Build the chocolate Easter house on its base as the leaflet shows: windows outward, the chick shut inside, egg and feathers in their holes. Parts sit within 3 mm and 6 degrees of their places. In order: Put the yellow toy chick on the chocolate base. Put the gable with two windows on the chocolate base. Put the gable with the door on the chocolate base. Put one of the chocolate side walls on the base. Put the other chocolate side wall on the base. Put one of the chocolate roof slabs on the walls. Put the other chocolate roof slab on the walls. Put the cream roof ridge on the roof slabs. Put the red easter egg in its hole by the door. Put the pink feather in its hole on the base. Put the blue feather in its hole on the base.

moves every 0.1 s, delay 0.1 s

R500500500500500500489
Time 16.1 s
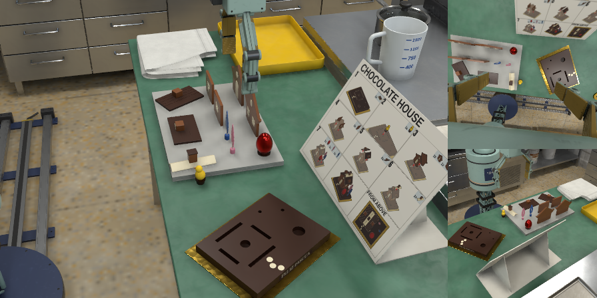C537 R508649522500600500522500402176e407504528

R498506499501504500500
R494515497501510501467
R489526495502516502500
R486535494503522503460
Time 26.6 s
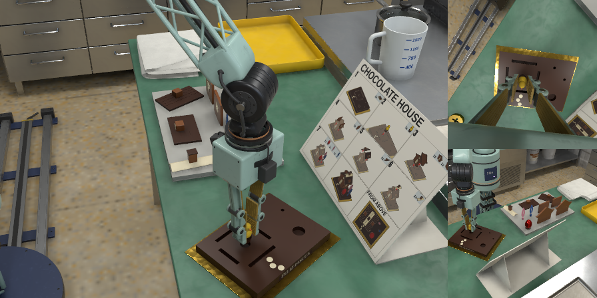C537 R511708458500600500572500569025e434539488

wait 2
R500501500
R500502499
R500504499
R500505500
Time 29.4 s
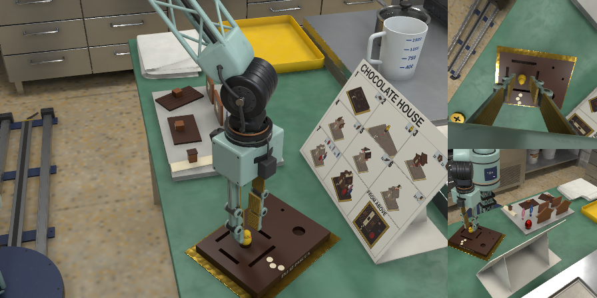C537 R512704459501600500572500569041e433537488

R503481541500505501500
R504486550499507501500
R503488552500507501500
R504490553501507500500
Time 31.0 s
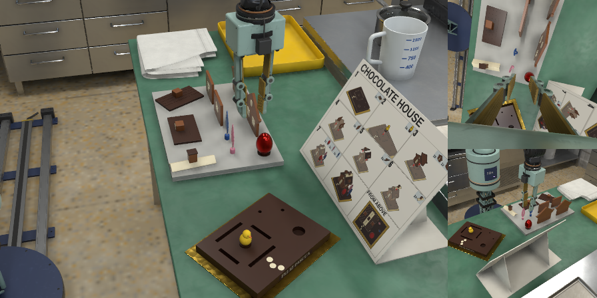C537 R519684547500600499594500534041e429523540

R504494553502507500500
R504496548502506500500
R503499542501505500500
R502505528501503500500
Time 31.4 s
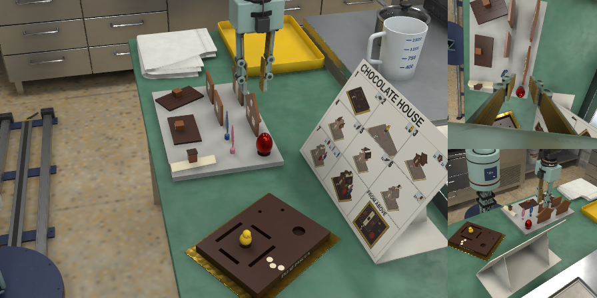C537 R520681569500600499597500524041e428524552

R501510513502502500500
R501508503
R500504500
hold
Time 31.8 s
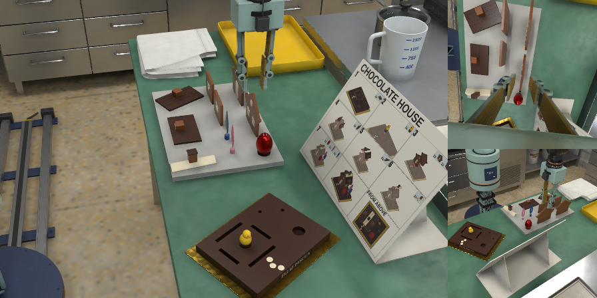C537 R521684575500600500598500521041e430527557

hold
hold
hold
hold
R500509500500500500494
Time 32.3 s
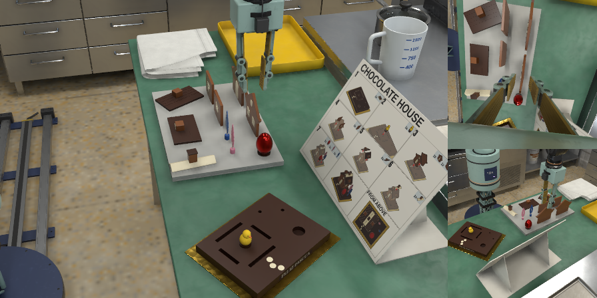C537 R521684574500600500598500521041e430527556

R500518501499500500486
R501526501
R500526500500500500492
R500521499
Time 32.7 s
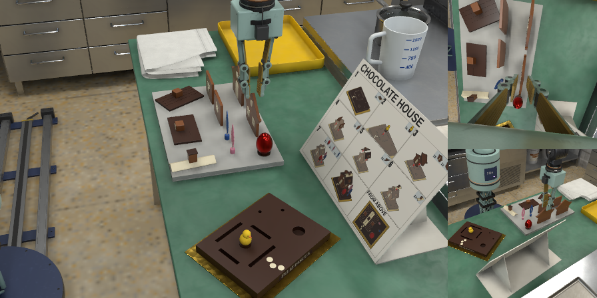C537 R521691575500600499598501522027e433530557

R500516500
R500508501
R500502500
hold
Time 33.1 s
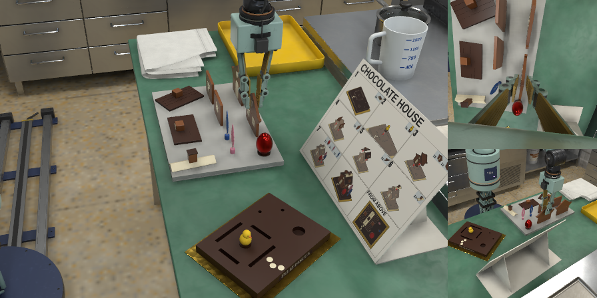C537 R521699575499600500598501521023e436534558

R500500500500500499494
hold
hold
hold
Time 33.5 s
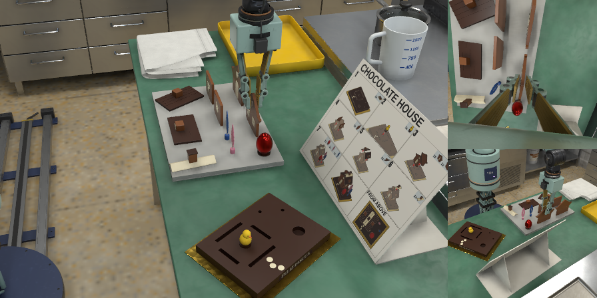C537 R521699575500600500598500522017e436534558

R500500500500500500490
hold
hold
R500500500500500500497
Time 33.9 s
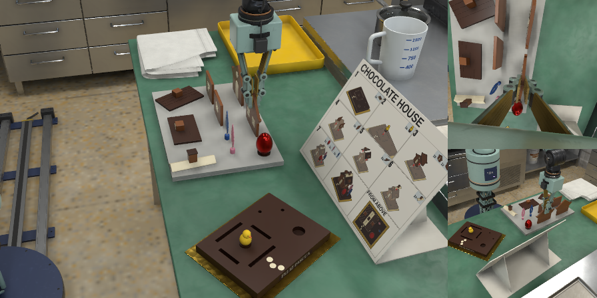C537 R521699575500600500598500522008e436534558

hold
hold
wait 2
R500490500
R500481498
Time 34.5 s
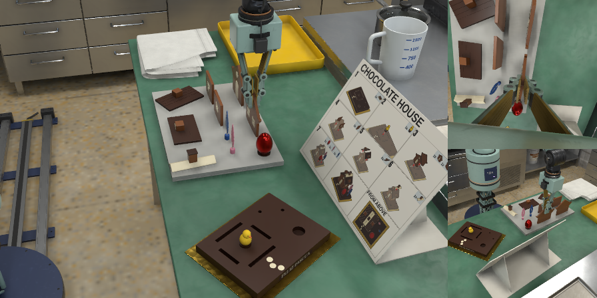C537 R521699575500600500598500522007e436534558

R498474488500503500500
R496474475500507501500
R494477461501510501500
R493483453500513500500
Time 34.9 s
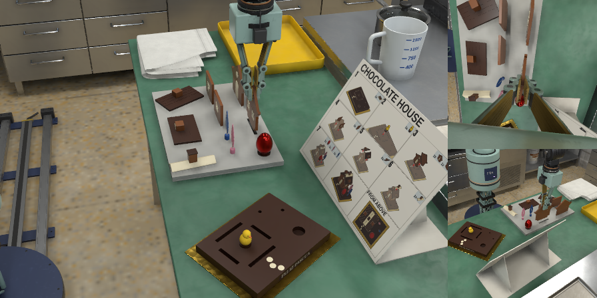C537 R520689569500600500599500517007e431528554

R493490449500514501500
R491492448500514501500
R492494446499514501500
R491495447499514501500
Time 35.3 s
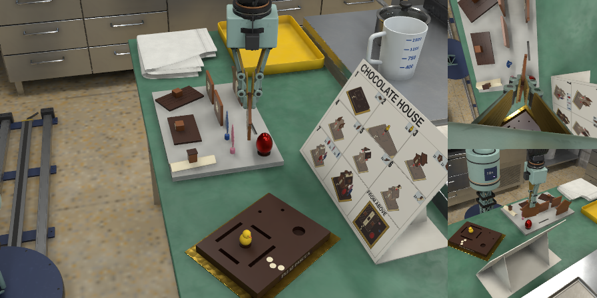C537 R517683548501600501600500496007e427521541

R492498447499514501500
R492497446499515501500
R491497447498515501500
R491497448498514501500
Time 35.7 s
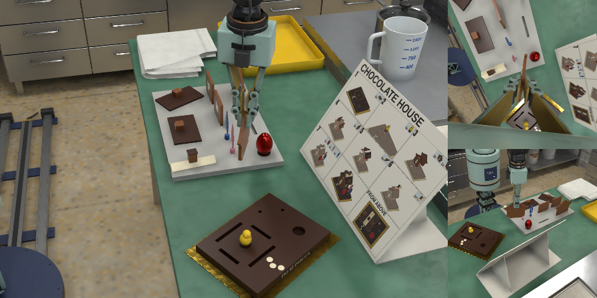C537 R512681521500600502596500471007e424518524

R492498448498514500500
R492498447499514500500
R492500447499514501500
R492501447498514501500
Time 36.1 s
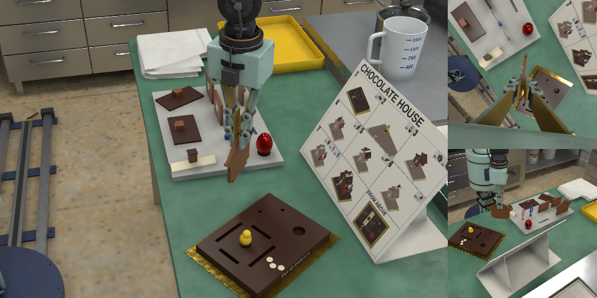C537 R508681498500600501587500451007e421518511

R492504447498514500500
R492507448498514500500
R493513454499512501500
R494518463499510501500
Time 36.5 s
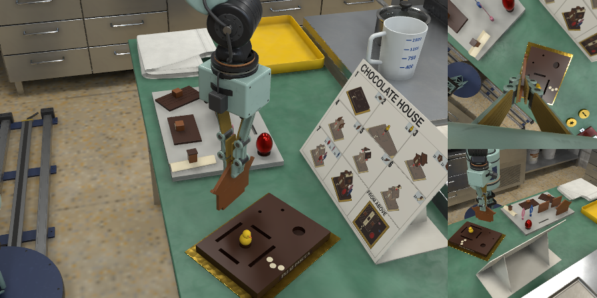C537 R505682478500600501576501436007e420519502

R496518478498506500500
R499515493
R500509500
R500505500
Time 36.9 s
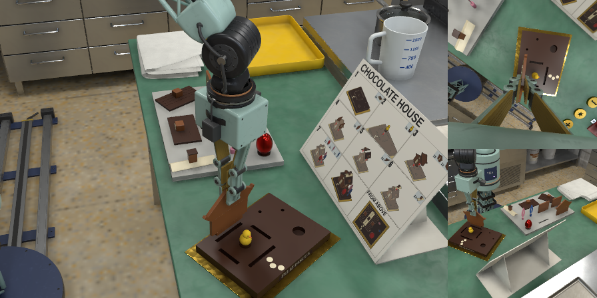C537 R503690467500600501570501428007e423524494

hold
hold
hold
hold
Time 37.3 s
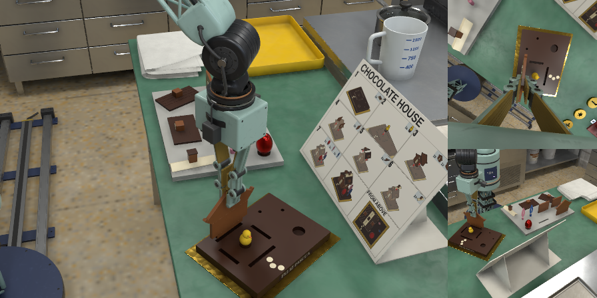C537 R503691467500600500570500429007e423524495

hold
R500501501
R500502501499501499500
R500503501
R500504500
